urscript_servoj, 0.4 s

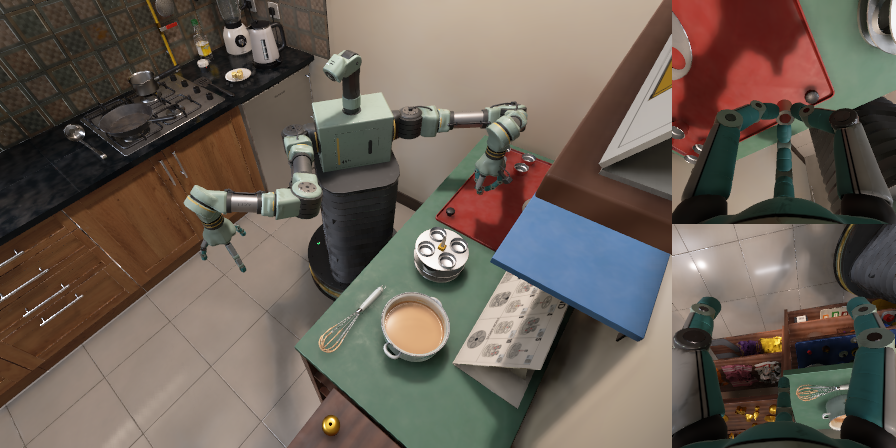R joints 98 -4 74 94 32 134 -51, 427 -484 188, 0 0 -100, 0 100 0, 142, tips 0 -82 147, 71 41 147, -71 41 147. L joints 93 80 -67 124 -132 145 -64, 329 408 175, -1 0 -100, 60 -80 -1, 15, tips 0 17 145, 13 -7 144, -13 -7 144. Torso joints 245. Base. Camera 1110 -201 1069, -63 6 -77, 17 98 -6
servoj([1.7027, -0.0757, 1.2960, 1.6408, 0.5509, 2.3359, -0.8981]) # right
rq_move(0) # right
set_thumb([0.000, -0.082, 0.147]) # right
set_index([0.071, 0.041, 0.147]) # right
set_middle([-0.071, 0.041, 0.147]) # right
servoj([1.6203, 1.4027, -1.1685, 2.1618, -2.3039, 2.5229, -1.1159]) # left
rq_move(227) # left
set_thumb([0.000, 0.017, 0.145]) # left
set_index([0.013, -0.007, 0.144]) # left
set_middle([-0.013, -0.007, 0.144]) # left
set_torso([0.245])
set_base([0.000, 0.000, 0.0000])

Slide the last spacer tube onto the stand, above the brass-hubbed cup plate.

servoj([1.7037, -0.0756, 1.2967, 1.6427, 0.5504, 2.3351, -0.8997]) # right
servoj([1.7005, 1.0253, -1.2424, 2.0046, -2.3074, 2.5122, -0.9347]) # left
rq_move(254) # left
set_thumb([0.000, -0.001, 0.135]) # left
set_index([-0.009, 0.005, 0.128]) # left
set_middle([0.008, 0.005, 0.130]) # left
set_base([0.000, 0.000, -0.0002])
